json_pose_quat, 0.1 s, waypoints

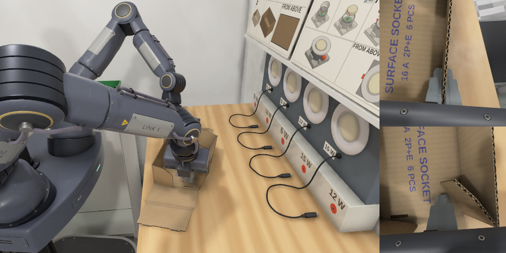R 491 -30 24, 5 34 -94, 99 -14 0, 0. L 408 113 20, -5 -43 -90, -99 14 -1, 2. Base. Camera 538 -608 517, -7 87 -49, 100 7 -1
{"right": {"position": [0.491, -0.030, 0.024], "rotation": [0.114, -0.744, -0.645, -0.130], "gripper": 0.000}, "left": {"position": [0.408, 0.113, 0.020], "rotation": [0.165, 0.639, -0.737, 0.148], "gripper": 0.002}, "base": [0.000, 0.000, 0.000]}

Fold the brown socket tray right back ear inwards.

{"right": {"position": [0.475, -0.045, 0.024], "rotation": [0.114, -0.749, -0.639, -0.134]}, "left": {"position": [0.406, 0.114, 0.015], "rotation": [0.171, 0.637, -0.737, 0.149], "gripper": 0.000}, "base": [0.000, 0.001, 0.000]}
